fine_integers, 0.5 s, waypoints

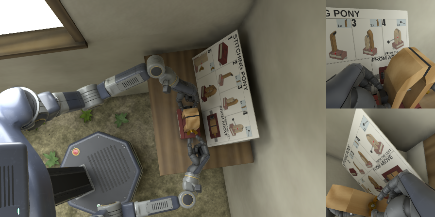R 549 -87 946, 9 99 6, 96 -7 -26, 10, tips 15 29 124, 15 65 125, 7 43 74, -10 41 66, -21 39 59. L 587 41 952, -20 -61 -76, -95 31 0, 16, tips 15 -25 124, 15 -67 125, 6 -45 63, -10 -43 56, -22 -42 51. Base. Camera 402 -115 2169, 7 16 -98, 90 -43 0
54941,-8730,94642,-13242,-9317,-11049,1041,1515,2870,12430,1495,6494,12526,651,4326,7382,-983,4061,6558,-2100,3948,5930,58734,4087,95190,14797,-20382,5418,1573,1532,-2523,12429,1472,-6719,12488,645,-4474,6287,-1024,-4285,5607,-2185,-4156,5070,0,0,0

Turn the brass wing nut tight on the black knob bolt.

55191,-8025,94667,-10406,-17191,-16326,1049,1537,2893,12434,1499,6478,12609,615,4324,7301,-1015,4075,6474,-2140,3939,5809,58691,4137,95259,14865,-20338,5473,131,1776,-5775,11207,2059,-3655,11254,646,-4458,6302,-1064,-4236,5575,-2111,-4075,5131,-22,66,-3
